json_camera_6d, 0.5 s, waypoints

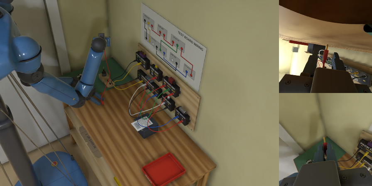R -211 -317 1716, 0 -31 95, 100 0 0, 10. L -270 58 2003, 80 59 -2, 46 -60 65, 37. Base. Camera 1437, 0 -73 -68
{"right": {"position": [-0.211, -0.317, 1.716], "rotation": [0.003, -0.952, -0.306, 1.000, 0.002, 0.002], "gripper": 0.010}, "left": {"position": [-0.270, 0.058, 2.003], "rotation": [-0.377, 0.533, 0.758, 0.460, -0.602, 0.653], "gripper": 0.037}, "base": [0.000, 0.000, 0.000]}

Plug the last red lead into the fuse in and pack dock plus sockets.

{"right": {"position": [-0.211, -0.317, 1.716], "rotation": [0.000, -0.952, -0.306, 1.000, -0.001, 0.004], "gripper": 0.000}, "left": {"position": [-0.266, 0.059, 2.002], "rotation": [-0.377, 0.533, 0.758, 0.460, -0.602, 0.653], "gripper": 0.037}, "base": [0.000, -0.001, -0.001]}
